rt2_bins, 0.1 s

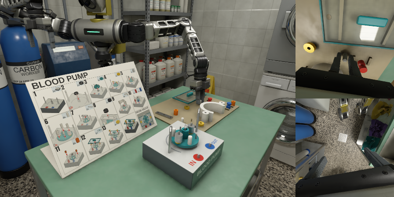R 295 -172 314, 0 0 -100, 0 100 0, 110. L 69 589 29, 9 11 -99, -80 60 0, 22. Base. Camera 1026 580 440, -88 -26 -40, -29 96 1

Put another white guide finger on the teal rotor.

0 128 128 128 128 128 128 0 128 128 128 128 128 128 204 128 128 128
